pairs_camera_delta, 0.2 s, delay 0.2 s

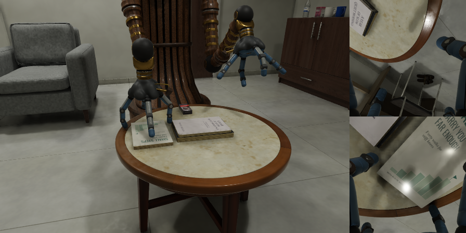R -110 22 937, 1 92 38, -98 9 -19, 157, tips 0 -89 179, 145 0 159, 0 88 179, -144 0 159. L 334 -164 992, 11 99 -9, -14 10 98, 156, tips 0 88 179, 146 0 157, 0 -88 179, -146 0 157. Camera 813, -1 -92 -38

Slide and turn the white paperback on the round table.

R: position x=+0 y=+0 z=+0 grip=-25 thumb thumb_x=+0 thumb_y=+15 thumb_z=+0 index index_x=+3 index_y=+0 index_z=-2 middle middle_x=+0 middle_y=-12 middle_z=+0 ring ring_x=-2 ring_y=+0 ring_z=-1 | L: position x=+0 y=+0 z=+0 rotation rx=+0.1 ry=+0.0 rz=+0.2 thumb thumb_x=+0 thumb_y=+1 thumb_z=+0 index index_x=-1 index_y=+0 index_z=+0 middle middle_x=+0 middle_y=-1 middle_z=+0 ring ring_x=+1 ring_y=+0 ring_z=+0
